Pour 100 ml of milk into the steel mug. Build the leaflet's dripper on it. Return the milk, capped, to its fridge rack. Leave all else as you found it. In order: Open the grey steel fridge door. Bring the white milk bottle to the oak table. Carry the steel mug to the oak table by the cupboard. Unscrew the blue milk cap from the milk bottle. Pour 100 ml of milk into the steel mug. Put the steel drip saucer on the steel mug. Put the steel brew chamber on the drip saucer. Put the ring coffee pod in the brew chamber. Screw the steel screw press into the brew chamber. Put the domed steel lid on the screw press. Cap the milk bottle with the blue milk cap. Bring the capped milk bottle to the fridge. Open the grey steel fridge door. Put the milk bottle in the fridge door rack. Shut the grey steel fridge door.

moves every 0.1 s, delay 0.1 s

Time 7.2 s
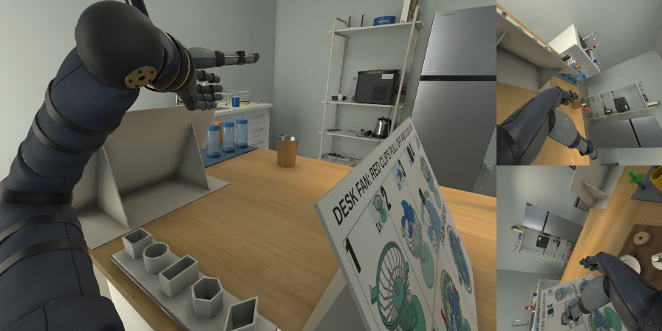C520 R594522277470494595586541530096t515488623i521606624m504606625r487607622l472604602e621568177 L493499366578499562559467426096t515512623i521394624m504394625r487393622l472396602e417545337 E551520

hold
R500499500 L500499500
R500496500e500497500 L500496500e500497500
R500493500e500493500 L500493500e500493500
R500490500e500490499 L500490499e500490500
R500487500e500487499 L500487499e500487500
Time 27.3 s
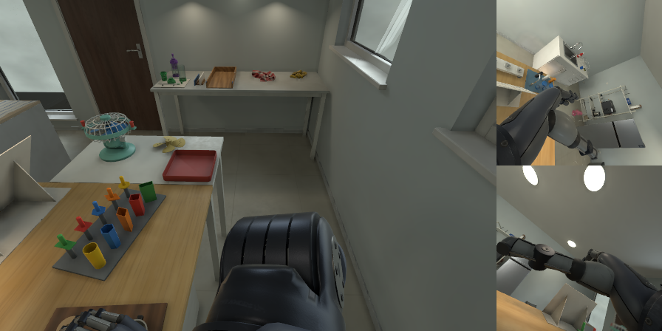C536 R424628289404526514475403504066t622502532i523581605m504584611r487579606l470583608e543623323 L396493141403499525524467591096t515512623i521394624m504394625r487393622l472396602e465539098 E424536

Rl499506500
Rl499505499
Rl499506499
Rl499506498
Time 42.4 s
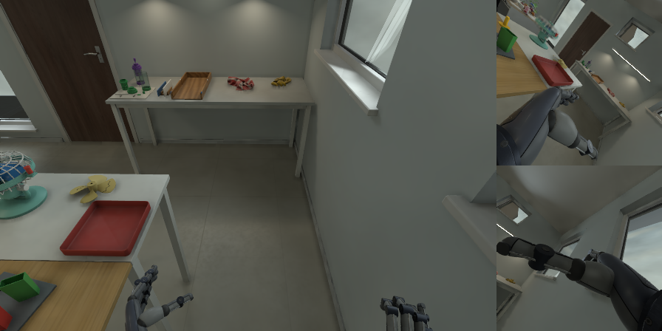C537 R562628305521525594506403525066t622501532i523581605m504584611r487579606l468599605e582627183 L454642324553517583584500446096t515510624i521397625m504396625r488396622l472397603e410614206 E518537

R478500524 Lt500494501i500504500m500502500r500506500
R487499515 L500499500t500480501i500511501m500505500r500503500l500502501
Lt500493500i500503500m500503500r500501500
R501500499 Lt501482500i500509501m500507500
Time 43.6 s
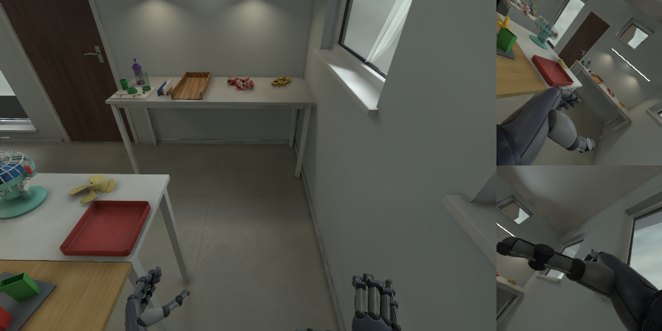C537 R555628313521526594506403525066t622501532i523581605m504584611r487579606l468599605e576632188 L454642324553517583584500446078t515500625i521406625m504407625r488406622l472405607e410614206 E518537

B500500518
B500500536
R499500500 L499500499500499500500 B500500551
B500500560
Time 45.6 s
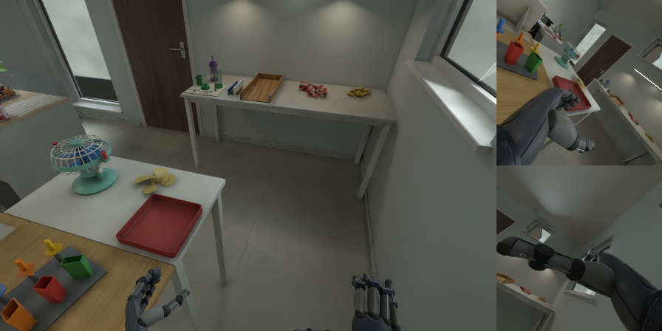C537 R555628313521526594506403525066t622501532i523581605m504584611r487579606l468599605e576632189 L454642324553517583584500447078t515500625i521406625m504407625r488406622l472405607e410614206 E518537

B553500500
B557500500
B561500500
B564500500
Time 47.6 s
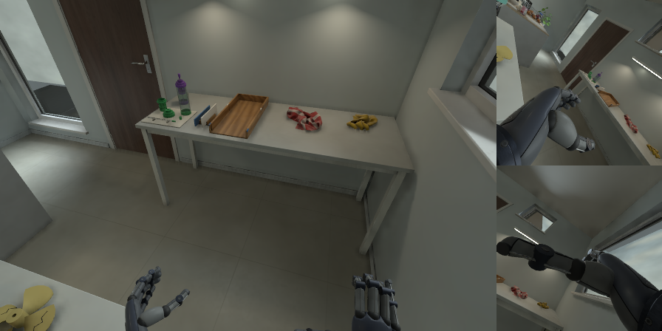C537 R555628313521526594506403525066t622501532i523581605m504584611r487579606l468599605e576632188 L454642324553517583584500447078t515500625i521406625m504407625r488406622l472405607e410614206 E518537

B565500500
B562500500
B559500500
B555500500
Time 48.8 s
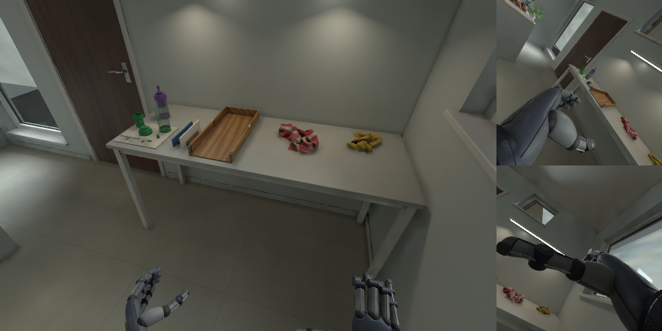C537 R555628313521526594506403525066t622501532i523581605m504584611r487579606l468599605e576632188 L454642324553517583584500447078t515500625i521406625m504407625r488406622l472405607e410614205 E518537

B515500500
B511500500
B506500500
B503500501
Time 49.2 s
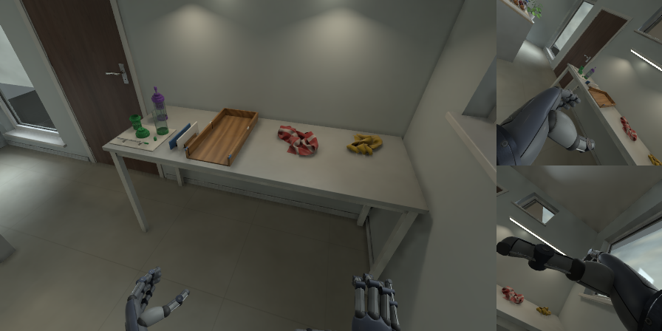C537 R555628313521526594506403525066t622501532i523581605m504584611r487579606l468599605e576632188 L454642324553517583584500447078t515500625i521406625m504407625r488406622l472405607e410614206 E518537

B505500506
B510500513
B517500520
B523500527
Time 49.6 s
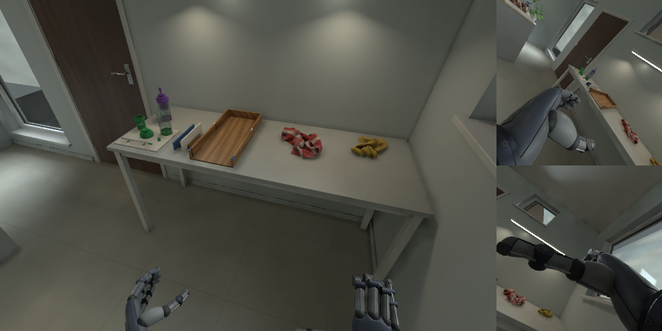C537 R555627314521525594506403525066t622501532i523581605m504584611r487579606l468599605e576632190 L454642324553517583584500447078t515500625i521406625m504407625r488406622l472405607e411614207 E518537

L500501502 B528501534
B533501541
L499500500 B539501545
R499500501 B544502551
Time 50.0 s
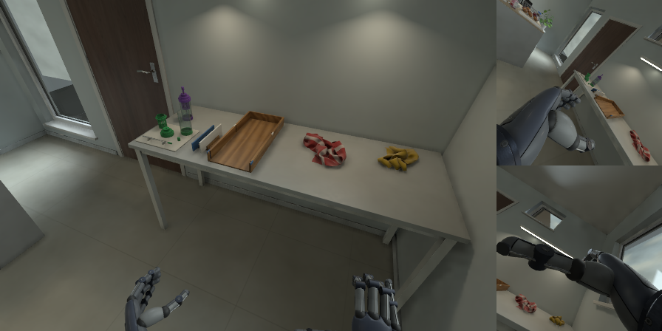C537 R555628313521525594506403525066t622501532i523581605m504584611r487579606l468599605e576632189 L454642324553517583585500447078t515500625i521406625m504407625r488406622l472405607e410614206 E518537

B548502558
L500501502 B552503562
B557503566
B560504570
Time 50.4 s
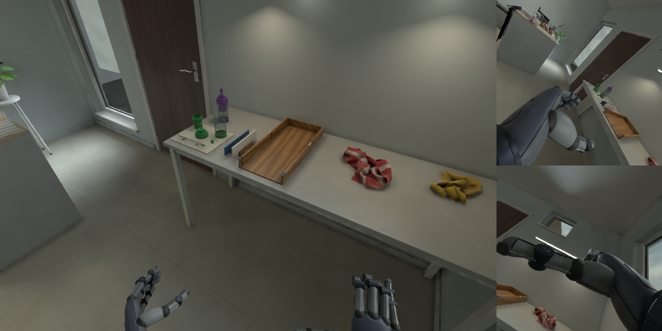C537 R554628313521525594506403525066t622501532i523581605m504584611r487579606l468599605e575632189 L453642324553517583585500447078t515500625i521406625m504407625r488406622l472405607e410614206 E518537

B563504574
B566505577
R499500501 B569505580
B570505582
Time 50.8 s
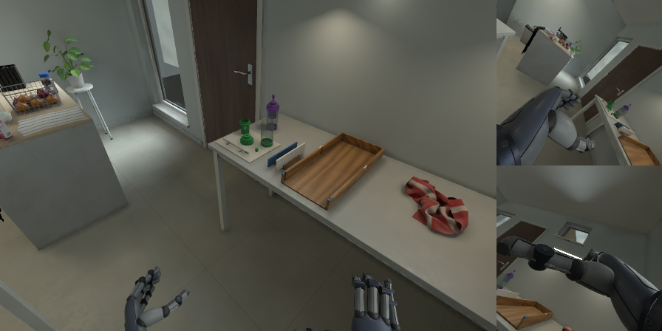C537 R554628313521526594506403525066t622501532i523581605m504584611r487579606l468599605e575632189 L453642324553517583584500447078t515500625i521406625m504407625r488406622l472405607e410614206 E518537

B571506583
L498500500 B572506585
B573506584
B573506583
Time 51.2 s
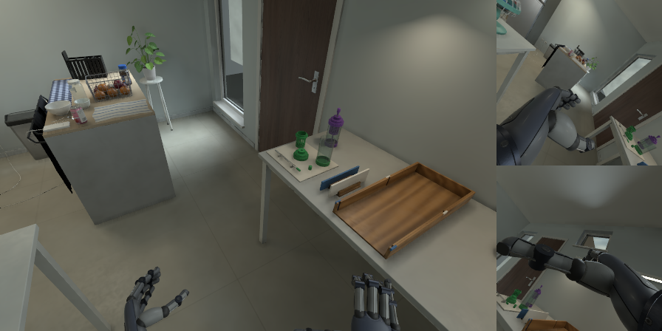C537 R554628313521526594506403525066t622501532i523581605m504584611r487579606l468599605e575632189 L453642324553517583584500447078t515500625i521406625m504407625r488406622l472405607e410614206 E518537

B573506584
B572506583
B570506581
B568506578
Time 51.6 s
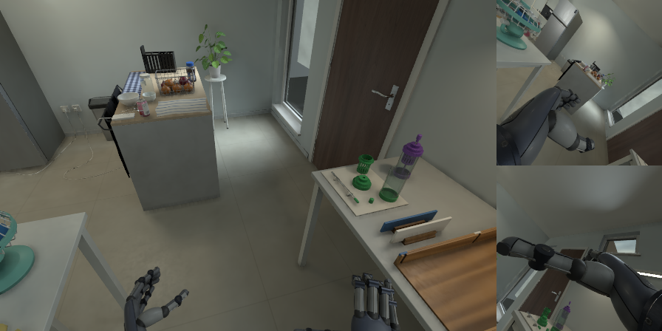C537 R554628313521526594506403525066t622501532i523581605m504584611r487579606l468599605e575632188 L453642323553517583584500447078t515500625i521406625m504407625r488406622l472405607e409614205 E518537

B565505575
B563505571
B560505568
B556504564
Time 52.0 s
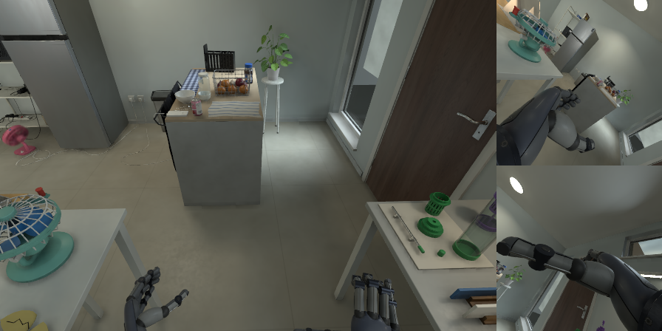C537 R554628313521526594506403525066t622501532i523581605m504584611r487579606l468599605e575632189 L453642324553517583584500446078t515500625i521406625m504407625r488406622l472405607e410614206 E518537

B552504559
B548503554
L500500499 B543503549
B538503543
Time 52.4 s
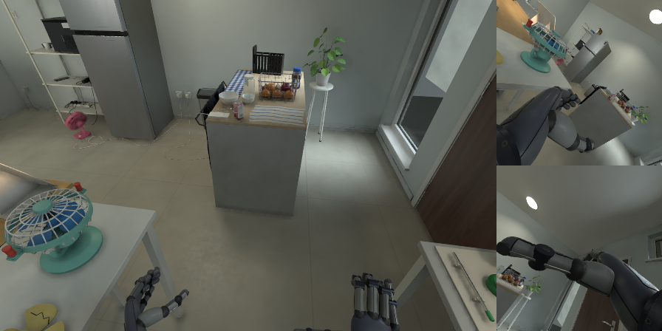C537 R554628313521526594506403525066t622501532i523581605m504584611r487579606l468599605e575632188 L453642323553517583584500446078t515500625i521406625m504407625r488406622l472405607e410614205 E518537

B533502536
B527502528
R500500498 B521501522
B516501515
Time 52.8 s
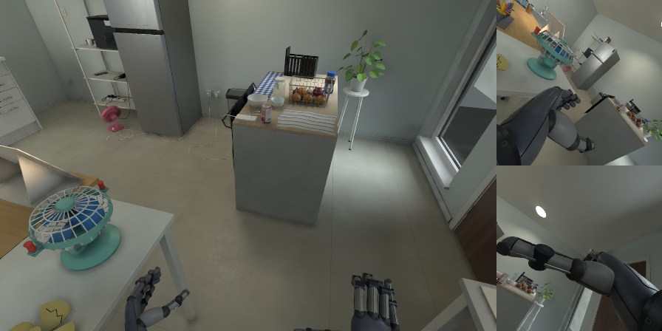C537 R554628313521526594506403525066t622501532i523581605m504584611r487579606l468599605e575632188 L453642323553518583584500446078t515500625i521406625m504407625r488406622l472405607e410614205 E518537

R501499497 L500499499 B511501509
B505501505
R500499499 B506501502
B516501502
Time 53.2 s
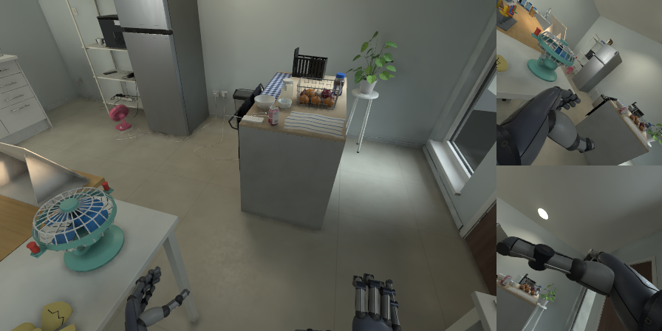C537 R555628313521526594506403525066t622501532i523581605m504584611r487579606l468599605e576632189 L454642324553517583584500446078t515500625i521406625m504407625r488406622l472405607e410614206 E518537

B530501500
B543500494
B553500491
B559500492
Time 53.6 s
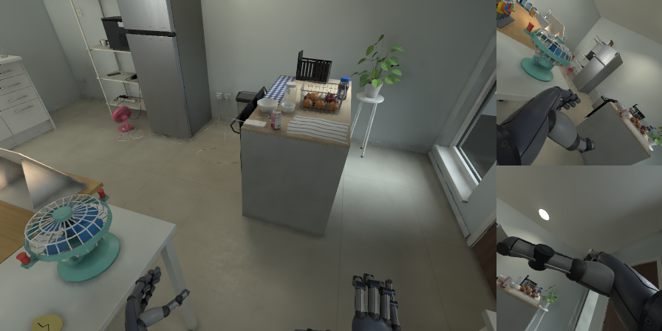C537 R555627313521526594506403525066t622501532i523581605m504584611r487579606l468599605e576632188 L454642324553517583584500447078t515500625i521406625m504407625r488406622l472405607e411614206 E518537

B562499492
B561499492
L500500499 B556499494
B548499495
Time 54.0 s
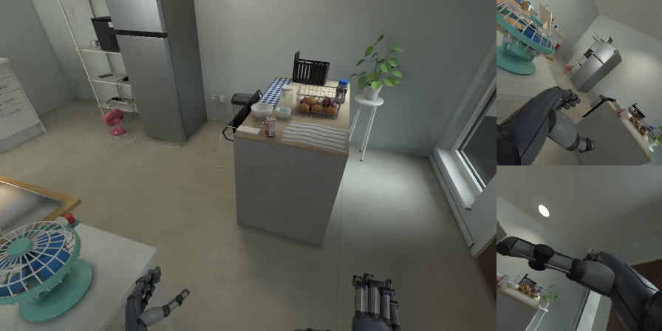C537 R555628313521526594506403525066t622501532i523581605m504584611r487579606l468599605e576632188 L454642324553517583584500446078t515500625i521406625m504407625r488406622l472405607e410614205 E518537

B538499495
R499499497 B526499496
B512499497
hold
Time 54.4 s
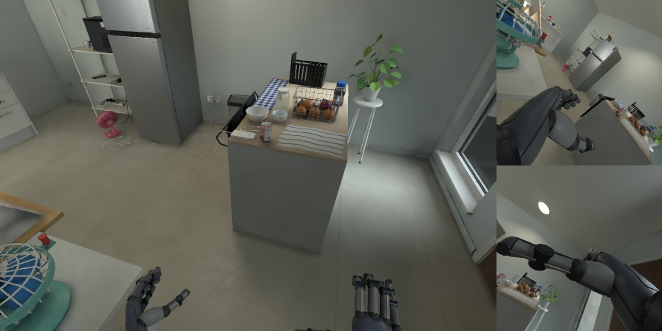C537 R555628313521526594506403525066t622501532i523581605m504584611r487579606l468599605e575632187 L454642323553518583584500447078t515500625i521406625m504407625r488406622l472405607e410614204 E518537

hold
hold
hold
hold
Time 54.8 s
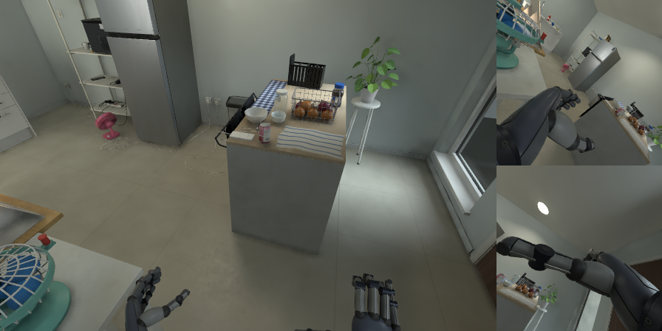C537 R555628313521526594506403525066t622501532i523581605m504584611r487579606l468599605e576632189 L454642324553517583584500447078t515500625i521406625m504407625r488406622l472405607e410614206 E518537

hold
hold
hold
hold
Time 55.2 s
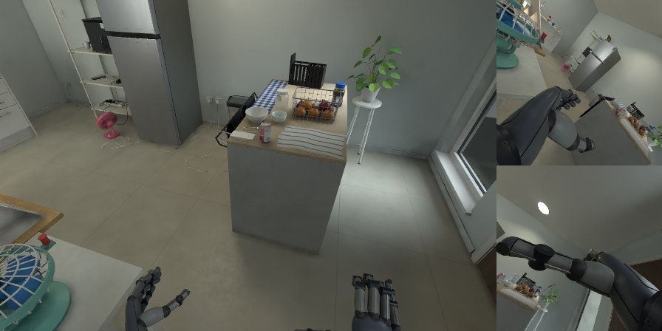C537 R555628313521526594506403525066t622501532i523581605m504584611r487579606l468599605e576632189 L454642324553517583584500447078t515500625i521406625m504407625r488406622l472405607e410614206 E518537

B500500500
B505500500
B514500500
B524500500
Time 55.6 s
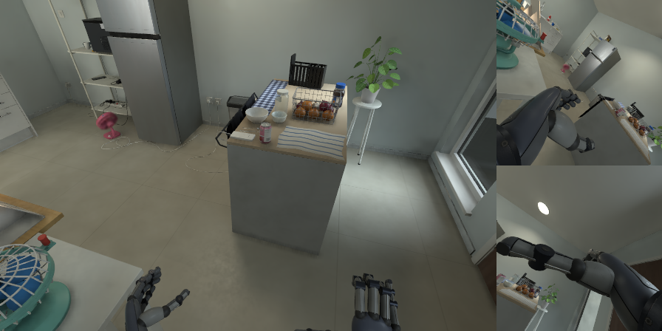C537 R555627314521525594506403525066t622501532i523581605m504584611r487579606l468599605e576632190 L454642324553517583584500447078t515500625i521406625m504407625r488406622l472405607e411614207 E518537

B534500501
B544500502
B552500502
B558500502
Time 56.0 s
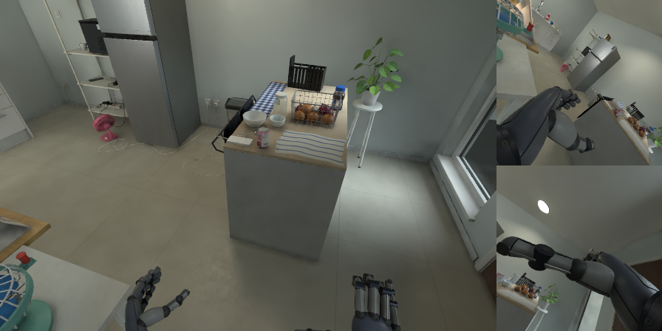C537 R555628313521525594506403525066t622501532i523581605m504584611r487579606l468599605e576632189 L454642324553517583584500447078t515500625i521406625m504407625r488406622l472405607e410614206 E518537

B563500502
B566500502
B568500502
B569500502
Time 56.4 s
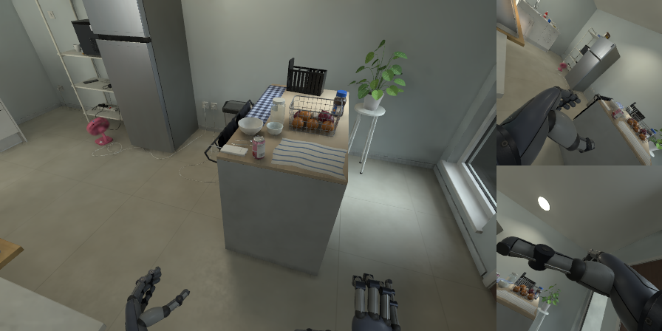C537 R555628313521526594506403525066t622501532i523581605m504584611r487579606l468599605e576632188 L454642324553517583584500447078t515500625i521406625m504407625r488406622l472405607e410614206 E518537

B567500502
B563500502
B558500501
B552500501
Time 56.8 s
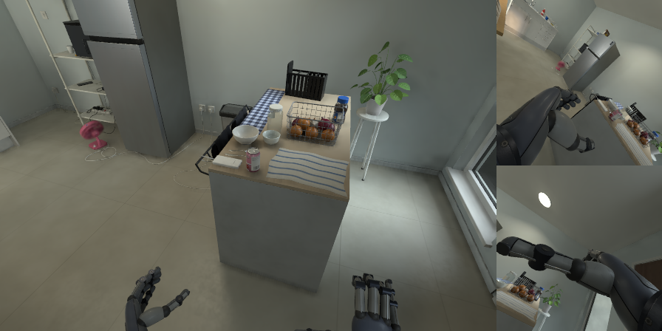C537 R555628313521526594506403525066t622501532i523581605m504584611r487579606l468599605e576632188 L454642323553518583584500447078t515500625i521406625m504407625r488406622l472405607e410614205 E518537

B544500501
B535500501
B525500501
B514500500
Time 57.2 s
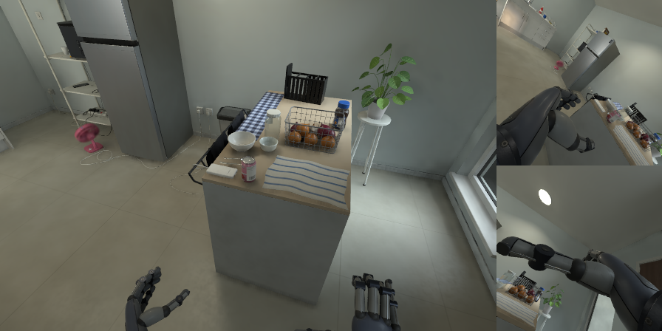C537 R555628313521526594506403525066t622501532i523581605m504584611r487579606l468599605e575632187 L454642323553518583584500447078t515500625i521406625m504407625r488406622l472405607e410614205 E518537

B506500501
B505500504
B510500511
B516501518
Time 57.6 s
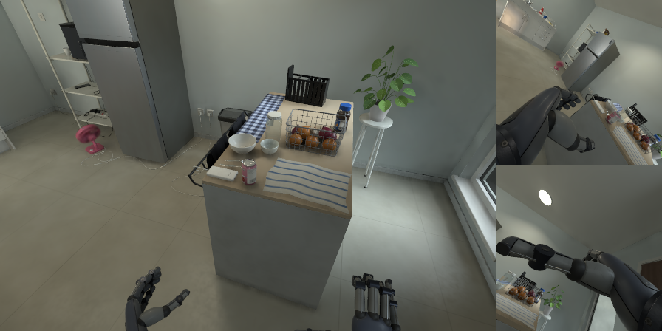C537 R555627314521525594506403525066t622501532i523581605m504584611r487579606l468599605e576632190 L454642324553517583584500447078t515500625i521406625m504407625r488406622l472405607e411614207 E518537

B523501526
L500501503 B530501532
B536501538
R499500501 B540502545
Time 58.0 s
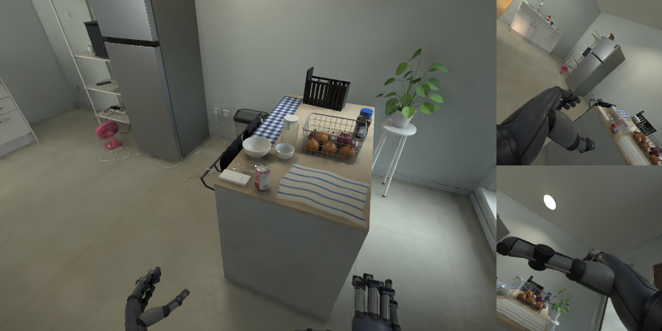C537 R555628313521525594506403525066t622501532i523581605m504584611r487579606l468599605e576632189 L453642324553517583585500447078t515500625i521406625m504407625r488406622l472405607e410614206 E518537

B545502551
B551503555
B556503560
B560504565
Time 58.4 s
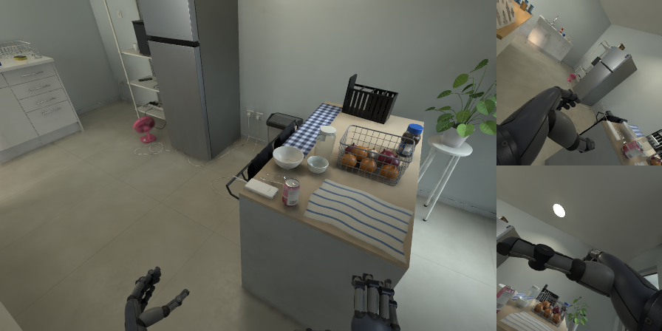C537 R554628313521525594506403525066t622501532i523581605m504584611r487579606l468599605e576632189 L453642324553517583584500447078t515500625i521406625m504407625r488406622l472405607e410614206 E518537

L499501501 B563504568
R499500501 B566505571
B569505574
B571505577
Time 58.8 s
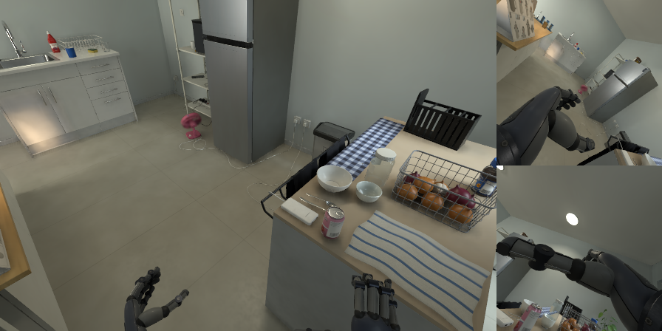C537 R554628313521525594506403525066t622501532i523581605m504584611r487579606l468599605e575632189 L453642324553517583584500447078t515500625i521406625m504407625r488406622l472405607e410614206 E518537

B573506578
B574506580
B574506579
B574506579
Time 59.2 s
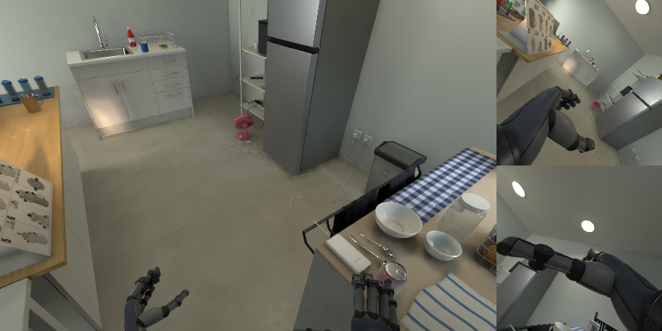C537 R554628313521526594506403525066t622501532i523581605m504584611r487579606l468599605e575632189 L453642324553517583584500447078t515500625i521406625m504407625r488406622l472405607e410614206 E518537

B573506579
B572506577
B570506575
B568505573
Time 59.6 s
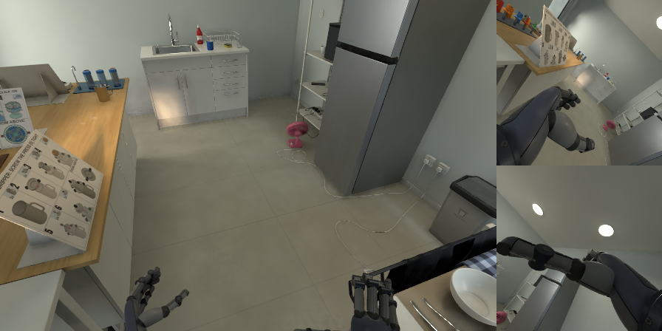C537 R554628313521526594506403525066t622501532i523581605m504584611r487579606l468599605e575632188 L453642324553517583584500447078t515500625i521406625m504407625r488406622l472405607e410614206 E518537

B565505569
B562505566
B558504562
B554504557
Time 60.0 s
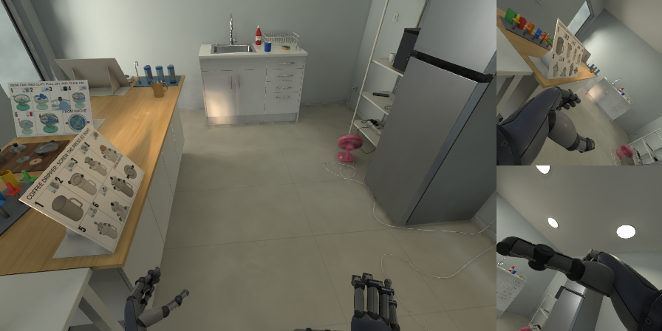C537 R554628313521526594506403525066t622501532i523581605m504584611r487579606l468599605e575632188 L453642323553517583584500446078t515500625i521406625m504407625r488406622l472405607e410614205 E518537

B550503552
B545503546
B539502539
L500499499 B533502533
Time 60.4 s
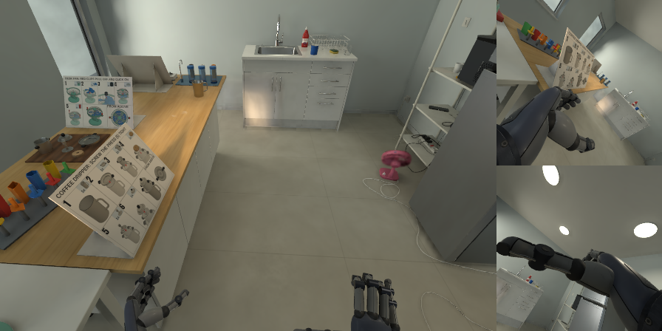C537 R554628313521526594506403525066t622501532i523581605m504584611r487579606l468599605e575632188 L453642323553518583584500446078t515500625i521406625m504407625r488406622l472405607e410614205 E518537

B527501525
R500499498 B521501519
B515501512
L501500499 B509501508
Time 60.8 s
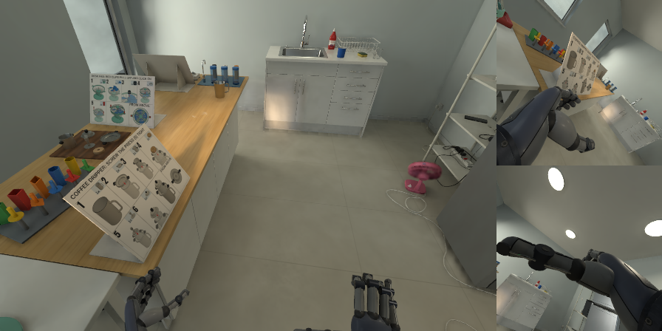C537 R555628313521526594506403525066t622501532i523581605m504584611r487579606l468599605e576632188 L453642323553517583584500446078t515500625i521406625m504407625r488406622l472405607e410614205 E518537

R500500498 B504501502
B506501498
B514501493
L500500501 B525500486
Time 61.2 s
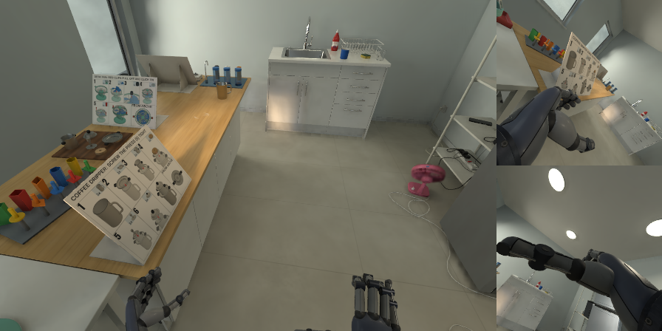C537 R555627314521525595506403524066t622501532i523581605m504584611r487579606l468599605e576632190 L454642324553517583584500446078t515500625i521406625m504407625r488406622l472405607e411614208 E518537

B534500476
L502501505 B542499469
R502501502 B550498464
B556498460
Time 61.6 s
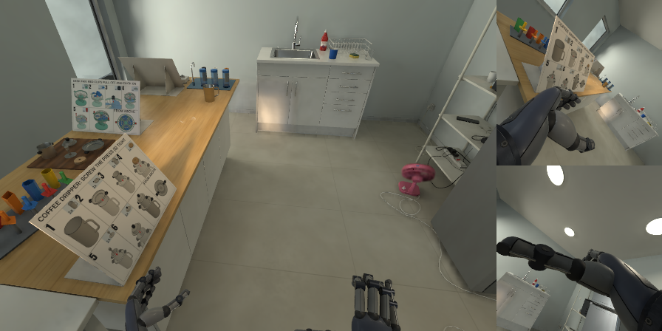C537 R555628313521526594506403525066t622501532i523581605m504584611r487579606l468599605e576632189 L454642324553517583584500446078t515500625i521406625m504407625r488406622l472405607e411614206 E518537

B561497459
L501501502 B566496457
B569496457
B571496458
